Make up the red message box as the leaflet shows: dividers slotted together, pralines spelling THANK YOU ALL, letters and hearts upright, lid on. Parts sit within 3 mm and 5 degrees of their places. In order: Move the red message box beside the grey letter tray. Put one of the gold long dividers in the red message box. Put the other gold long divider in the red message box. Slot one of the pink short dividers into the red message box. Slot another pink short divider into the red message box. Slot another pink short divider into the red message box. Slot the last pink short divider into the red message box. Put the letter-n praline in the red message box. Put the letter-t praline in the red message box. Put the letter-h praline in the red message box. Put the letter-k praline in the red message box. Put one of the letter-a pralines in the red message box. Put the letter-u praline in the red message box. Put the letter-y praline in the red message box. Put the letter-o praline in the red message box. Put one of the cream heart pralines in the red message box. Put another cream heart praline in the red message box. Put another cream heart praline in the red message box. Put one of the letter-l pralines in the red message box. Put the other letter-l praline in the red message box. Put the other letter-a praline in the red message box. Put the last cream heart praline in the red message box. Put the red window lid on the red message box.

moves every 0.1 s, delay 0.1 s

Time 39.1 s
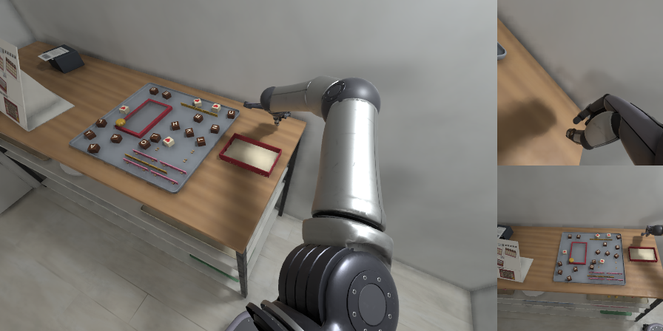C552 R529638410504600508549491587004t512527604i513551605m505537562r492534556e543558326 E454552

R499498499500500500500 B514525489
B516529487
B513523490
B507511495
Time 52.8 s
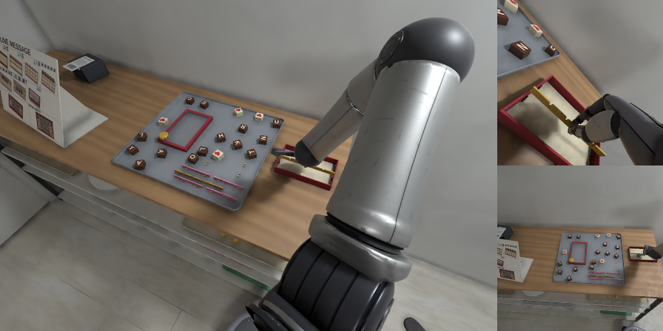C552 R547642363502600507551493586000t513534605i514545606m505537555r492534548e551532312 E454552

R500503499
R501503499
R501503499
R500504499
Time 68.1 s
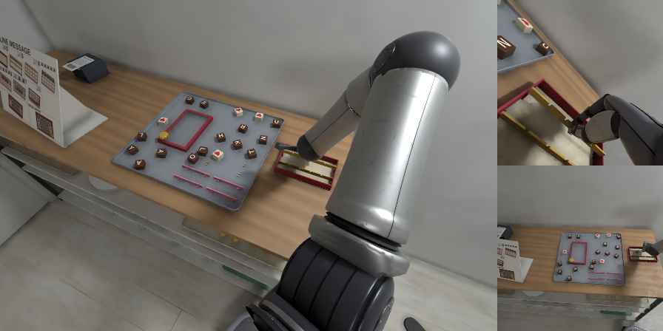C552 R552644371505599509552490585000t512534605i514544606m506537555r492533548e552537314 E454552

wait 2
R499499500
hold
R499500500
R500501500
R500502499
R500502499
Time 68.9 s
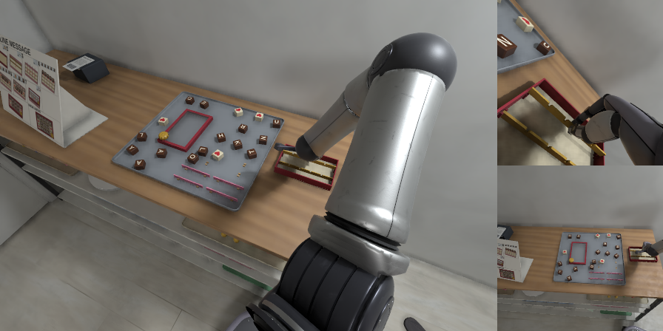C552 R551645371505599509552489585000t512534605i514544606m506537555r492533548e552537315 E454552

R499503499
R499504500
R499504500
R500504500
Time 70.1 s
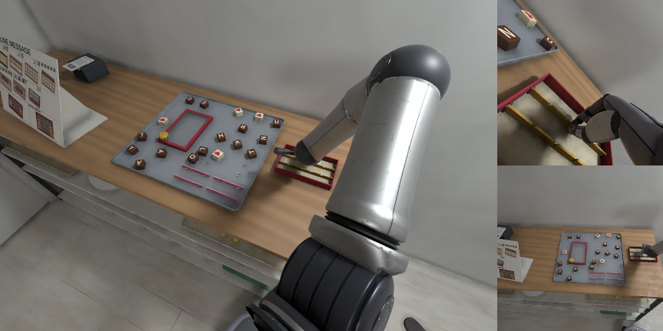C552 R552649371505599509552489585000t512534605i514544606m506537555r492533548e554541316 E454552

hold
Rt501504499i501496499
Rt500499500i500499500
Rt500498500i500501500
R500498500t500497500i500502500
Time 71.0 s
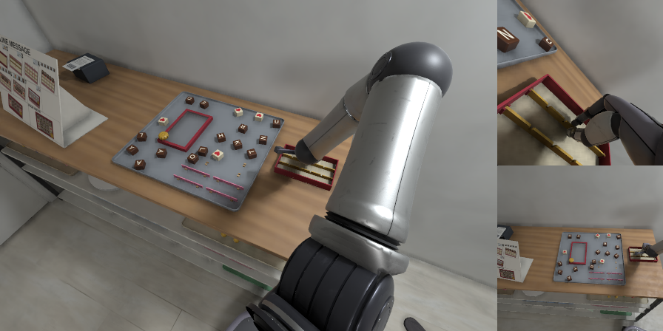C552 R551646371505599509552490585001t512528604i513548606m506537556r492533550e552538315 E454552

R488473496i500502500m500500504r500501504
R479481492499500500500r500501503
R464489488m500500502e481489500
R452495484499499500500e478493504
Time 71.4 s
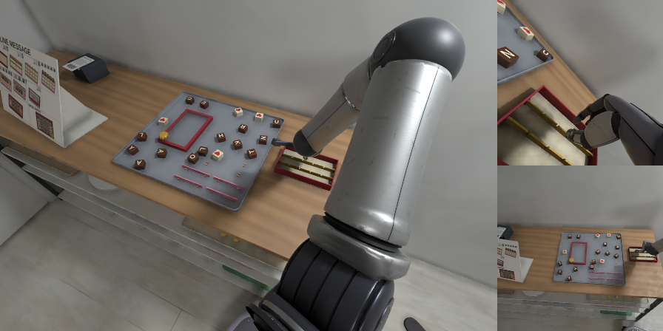C552 R548638370505599509552490585005t512527605i513552605m506537561r492533554e549532312 E454552

R442498482r500500501
R437500480
R436500479
R436500478499499500500
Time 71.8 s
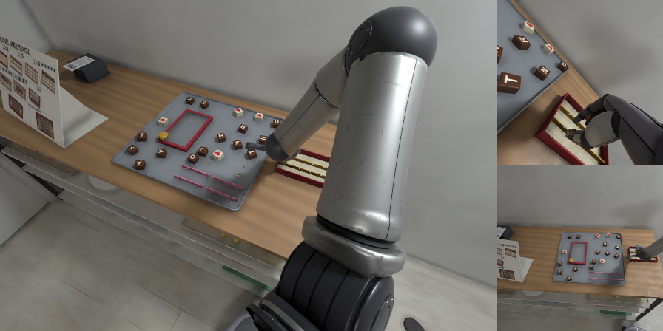C552 R526638363505600508551490585005t512527605i513551605m506537562r492534555e538531316 E454552

R436499479
R436499479
R441500481
R448501483499499501500
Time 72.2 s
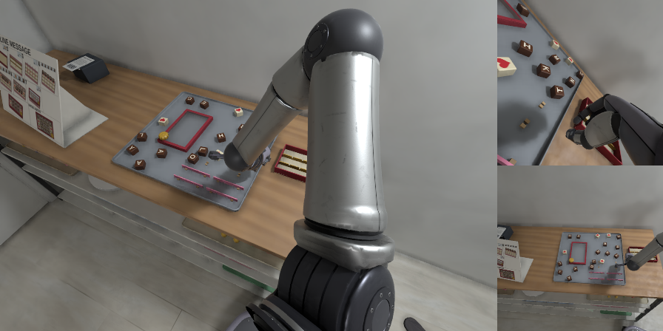C552 R503637355506600508551490586005t512527605i513551605m506537562r492534555e524533318 E454552

R459505486
R469510489
R480512492
R487511495
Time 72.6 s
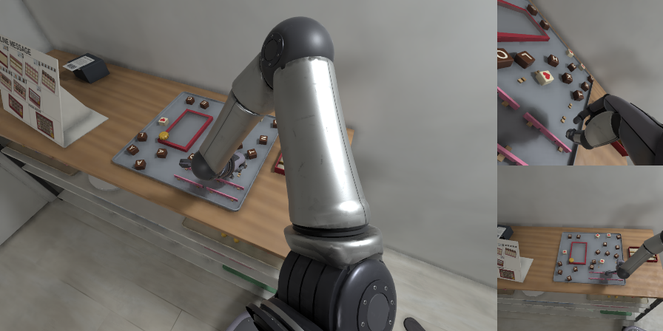C552 R489639351505600507550491586005t512527605i513551605m506537562r492534555e515535319 E454552

R493507497
R496503498
R498501498
hold
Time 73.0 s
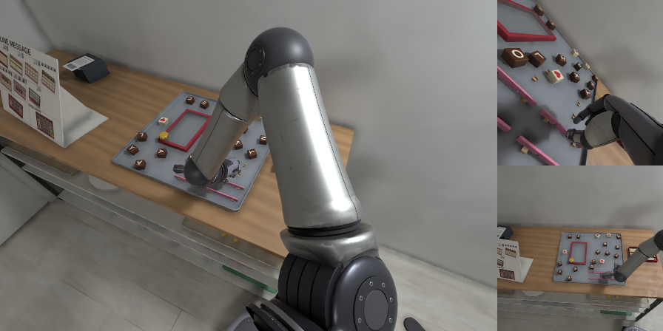C552 R486643350505600507550492586005t512527605i513551605m506537562r492534555e511537319 E454552

hold
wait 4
R500507499e500507504
R500515500500499500500
R500516500
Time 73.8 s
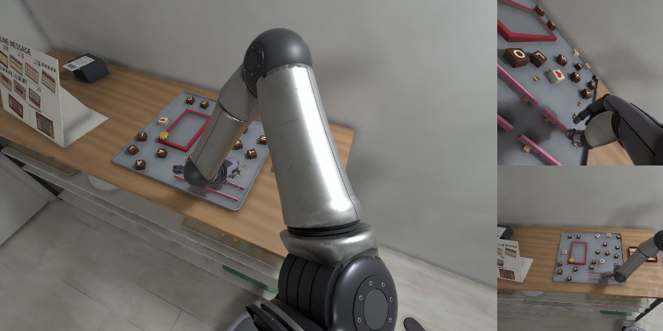C552 R486643350505600507550492586005t512527605i513551605m506537562r492534555e511538320 E454552

R499512499
R499505499
hold
hold
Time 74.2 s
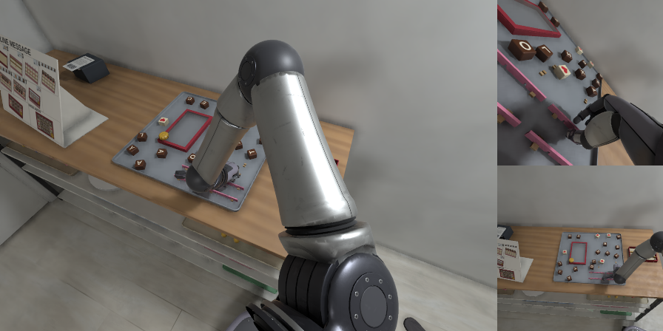C552 R486648350505600507549492587005t512527605i513551605m506537562r492534555e509542321 E454552

R501500499t500505500i500496500
Rt500506500i500495500
Rt500506500i500495500
R500500499t501506500i501495500
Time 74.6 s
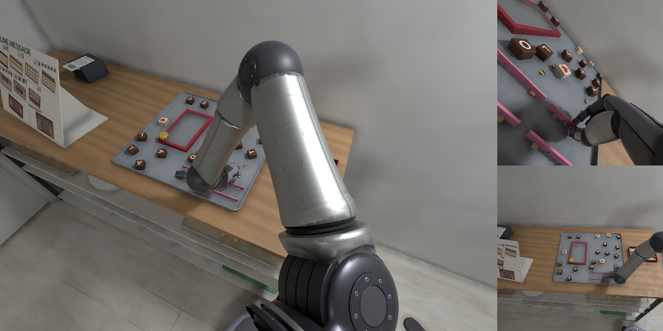C552 R486649350504600507549492587000t512531605i513548606m506537562r492534555e509542321 E454552

Rt501505500i501495500
Rt501505498i501495498
R499499499t501506497i501493497m500500497r500500498
R499497499i501494497
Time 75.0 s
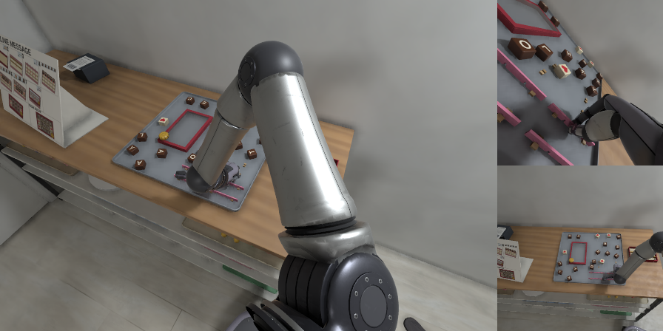C552 R486649350505600507549492587000t513533605i514544606m506537562r492534555e509542321 E454552

R499493499t501508497i501496498r500500497
R500487498t501507498i501497498m500500497
R501478498501501500500r500500498
R502472499
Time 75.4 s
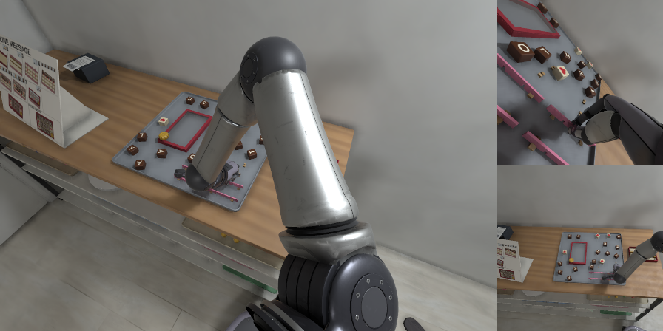C552 R486646350505600507549492587000t513532605i515543605m506537558r492534552e510541321 E454552

R502478500500501500500i500498498m500500498r500500498
hold
hold
Ri500498498m500500499r500501499
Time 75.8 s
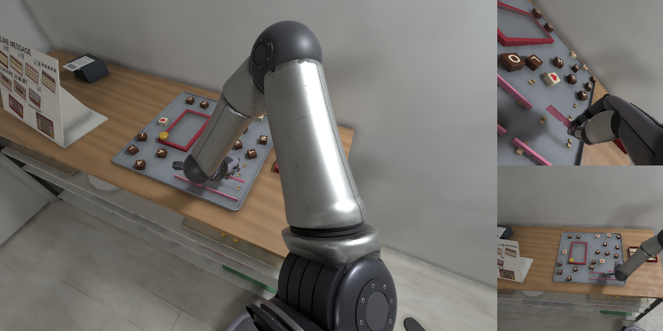C552 R486639350504600507550492586000t513532605i514543605m506537556r492534550e513535319 E454552

hold
R501498499500501500500
R508491500500506500500
R519484502500512500500
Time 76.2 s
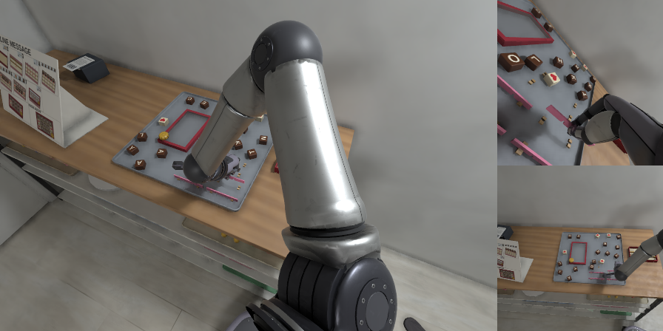C552 R487639350505600507551492586000t512532605i514543605m506537555r492535550e513535318 E454552

R534485504501520500500e525493499
R547492506501528500500e529499502
R557497508500533499500e531503504
R560499509500536499500e531505503
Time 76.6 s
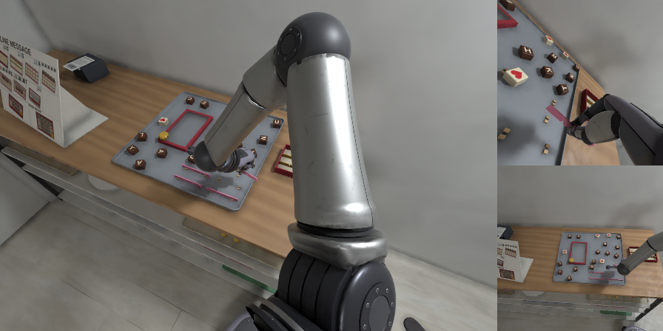C552 R500635352506600506572492569000t512532605i514543605m506537555r492535550e521533318 E454552

R562499508500537499500e532505502
R562499508500537500500e532507501
R562499508500537500500e532508501
R562499508500537499500e531510500
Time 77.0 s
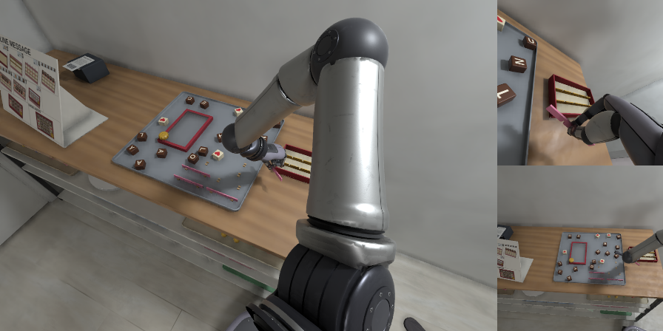C552 R522635355508600502595492529000t512532605i514543605m506537555r492535550e533535319 E454552

R563499508500538499500e530512500
R562500509500537499500e528514499
R557500508500534499500e525516500
R550501507500529499500
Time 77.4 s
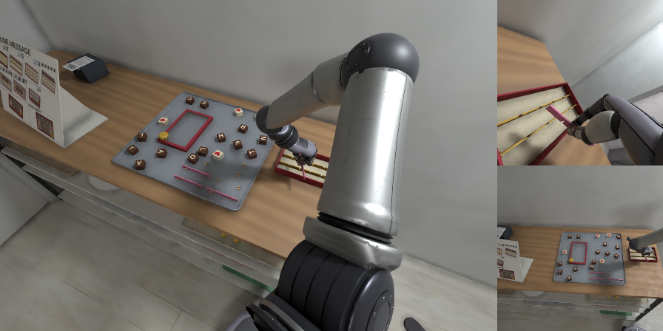C552 R545635359508600498598492482000t512532605i514543605m506537555r492535550e544539319 E454552

R539506505500523499500
R530513503501518499500
R520515502501512499500
R513513501501508500500
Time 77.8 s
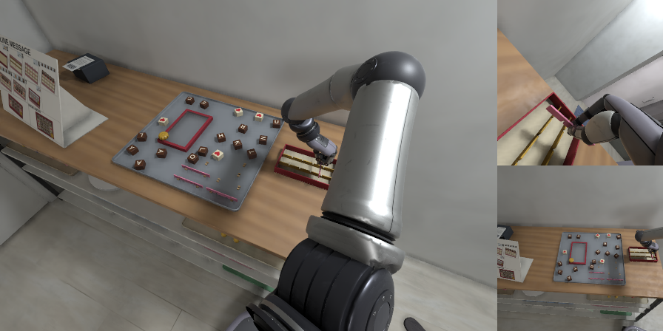C552 R559638360508600496589491455000t512532605i514543605m506537555r492535550e550545319 E454552

R506508501500504500500
R503503500
R501501499
hold
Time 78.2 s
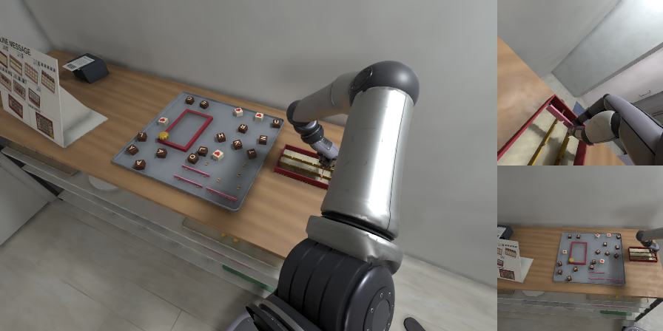C552 R562641361508600495586491451000t512532605i514543605m506537555r492535550e551549321 E454552

hold
hold
Rt502508497r500499499
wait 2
Rr500499500
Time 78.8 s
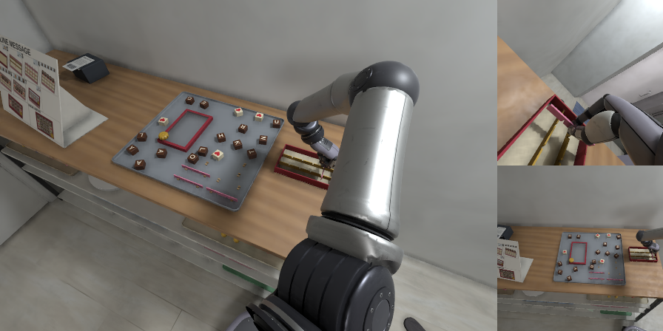C552 R562641361508600495587491451000t513533605i514543605m506537555r492534549e551549321 E454552

hold
Ri501498498r500499500
hold
hold
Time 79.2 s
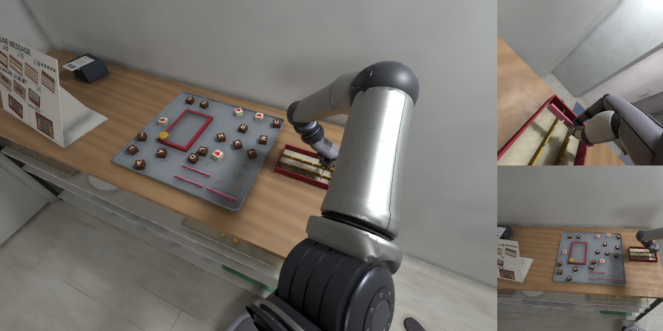C552 R562641361508600495587491451000t513533604i514543606m506537555r492533549e551549321 E454552

hold
R499500500501501499500
R499501500503501498500
R499502500503501498500
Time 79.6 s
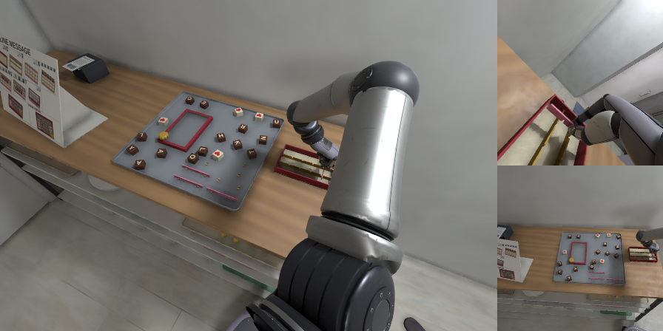C552 R562641361508600496586491450000t513533604i514544606m506537555r492533549e551549321 E454552

R500503499
R499503499e503504500
R499503498
R499503498
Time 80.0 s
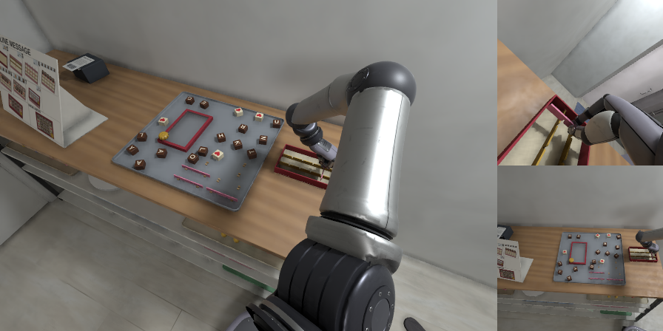C552 R562643361510600498586491449000t513533604i514544606m506537555r492533549e550549321 E454552

R500503498
R499504499
R500505500498500501500
R500505500497500502500
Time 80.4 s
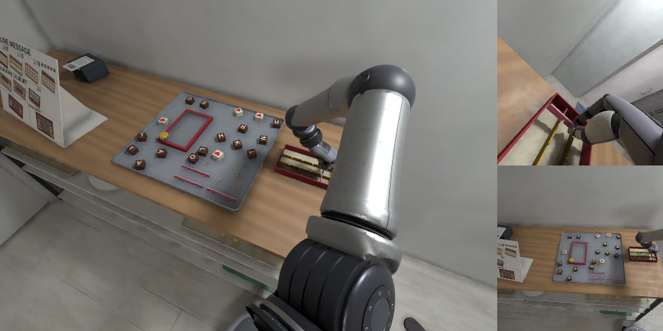C552 R562644361510600498586491449000t513533604i514544606m506537555r492533549e551551321 E454552

R500506500
R500506499
R499506499
R500505499
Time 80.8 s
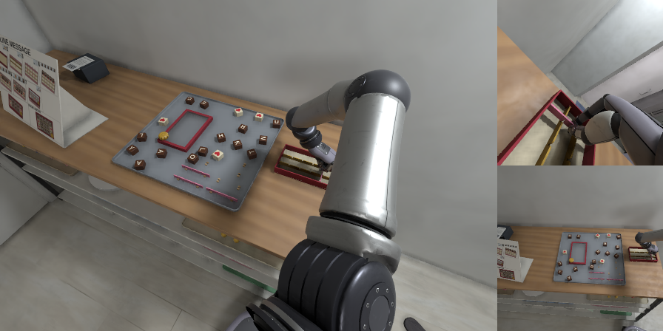C552 R562647361508600495586491450000t513533604i514544606m506537555r492533549e550553322 E454552

R500505500
R499505500
R499504499
hold
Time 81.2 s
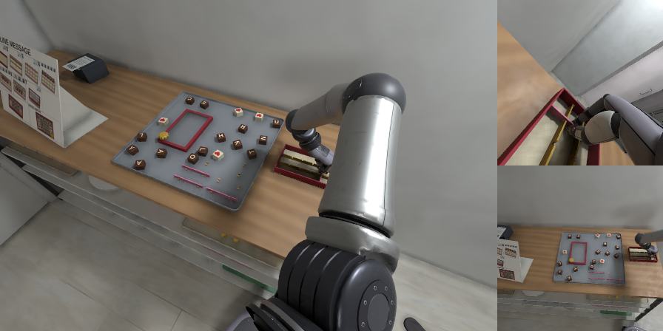C552 R562649361508600495586491450000t513533604i514544606m506537555r492533549e550555323 E454552

hold
R500499499t501506498i500496499r500499500
Rt500502500i500499500
Rt500499500i500501500r500501500
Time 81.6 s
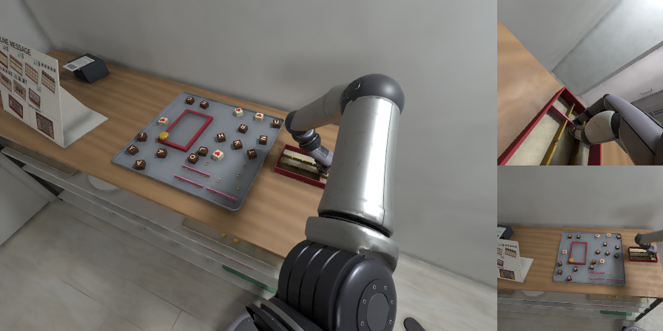C552 R562649361508600495586491450000t513533604i514544606m506537555r492532549e550555323 E454552

R500498499t500498500i500502500r500501500
R500494499t500497500i500503501
R499488499t500496500i499505501
R498478499t500494500i499509500m500500503r500500503e503488496
